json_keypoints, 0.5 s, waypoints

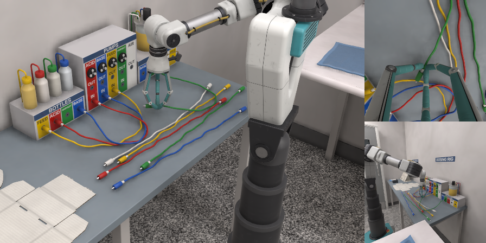R 491 -274 822, 0 0 -100, -51 86 0, 2, tips 0 -11 200, 3 3 200, -4 5 199. Base. Camera -275 1092 1795, 37 -75 -55, -89 -46 3
{"arm": {"points": [490.8, -274.4, 942.4, 496.6, -283.5, 822.3, 485.3, -264.3, 822.4], "thumb": [0.0, -11.0, 199.7], "index": [3.2, 3.4, 200.2], "middle": [-4.4, 5.3, 199.1]}, "base": [0.0, 0.0, 0.000]}

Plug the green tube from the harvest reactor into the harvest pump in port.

{"arm": {"points": [515.3, -288.3, 975.1, 522.0, -298.9, 855.4, 515.8, -279.8, 855.0], "thumb": [0.0, -1.0, 196.7], "index": [-8.9, -4.8, 194.2], "middle": [3.7, -2.7, 195.0]}, "base": [0.6, -0.5, 0.001]}
